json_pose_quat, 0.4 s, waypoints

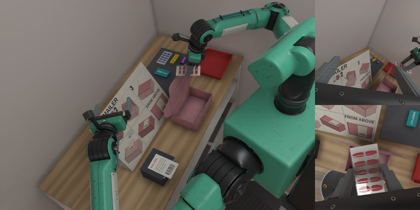R 538 -88 307, 23 20 -95, 66 -75 0, 55. L 519 299 445, 71 -67 -21, -64 -75 18, 110. Base. Camera -123 524 1232, 52 -33 -79, -67 -73 -14
{"right": {"position": [0.538, -0.088, 0.307], "rotation": [0.054, -0.924, -0.349, -0.144], "gripper": 0.055}, "left": {"position": [0.519, 0.299, 0.445], "rotation": [0.284, 0.748, -0.217, 0.559], "gripper": 0.110}, "base": [0.000, 0.000, 0.000]}

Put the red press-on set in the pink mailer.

{"right": {"position": [0.487, -0.066, 0.279], "rotation": [0.035, -0.963, -0.222, -0.147], "gripper": 0.053}, "left": {"rotation": [0.283, 0.748, -0.217, 0.559]}}
